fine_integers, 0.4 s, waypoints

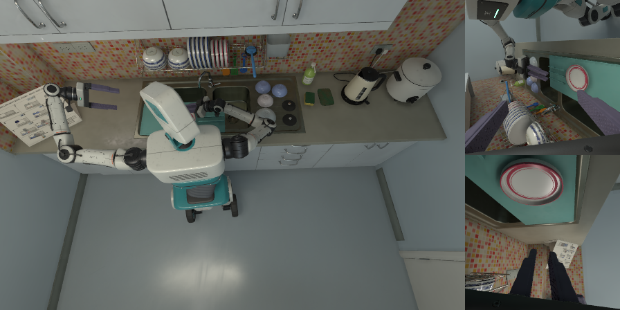R 441 44 197, 32 85 -42, -91 39 11, 22. L 402 362 398, 8 -86 -50, -5 50 -86, 128. Base. Camera -392 -174 1350, 39 -3 -92, -12 -99 -2
44149,4381,19675,-10929,18003,8391,2249,40181,36197,39820,-1209,26843,-15401,12800,0,0,0

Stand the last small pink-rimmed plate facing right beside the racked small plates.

40836,8327,5943,-14802,17507,7702,2249,40173,36210,39818,-1209,26835,-15418,12800,-12,1,1
